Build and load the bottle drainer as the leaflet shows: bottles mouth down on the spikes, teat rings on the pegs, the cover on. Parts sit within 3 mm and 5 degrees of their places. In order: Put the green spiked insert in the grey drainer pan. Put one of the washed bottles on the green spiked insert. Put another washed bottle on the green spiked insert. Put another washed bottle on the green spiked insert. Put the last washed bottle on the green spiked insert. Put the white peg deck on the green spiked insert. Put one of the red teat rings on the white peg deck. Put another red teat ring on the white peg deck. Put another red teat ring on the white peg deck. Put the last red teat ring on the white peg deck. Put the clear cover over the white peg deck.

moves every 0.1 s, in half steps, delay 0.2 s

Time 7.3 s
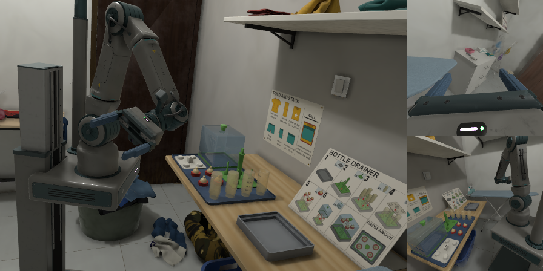C517 R454561426443512419423459548110e438493514

hold
hold
hold
hold
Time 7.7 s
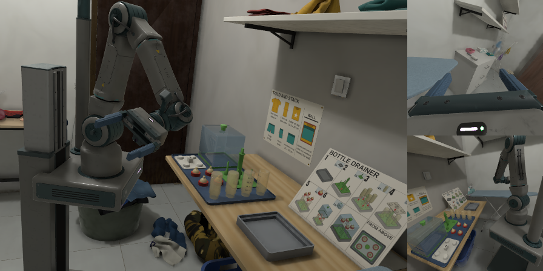C517 R454561426443512419422459548110e439493514

hold
R516510528504490500460
R534518560511480500460
R547524585514472502460
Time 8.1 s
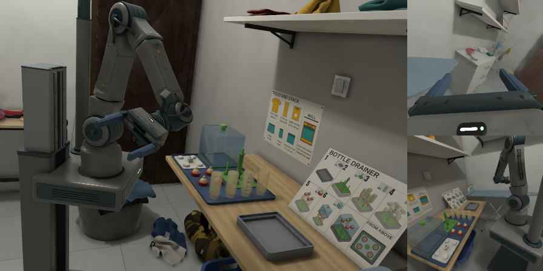C517 R457563430447514416420458544090e438493515

R552528593516470502476
R558534596519468501500
R557532597519468501500
R556532599519468501500
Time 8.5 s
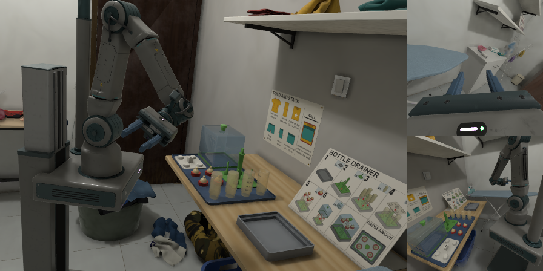C517 R466567446463522410415454524050e430491519

R556532599519468501500
R558534600519468501500
R557534602519468501500
R559534603519468501500
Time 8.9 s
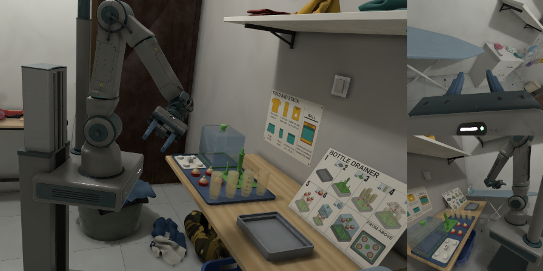C517 R477574466483533407413451498050e426491522

R557532602519468501500
R559532603521468502500
R558534604521468502500
R558534604521468502500
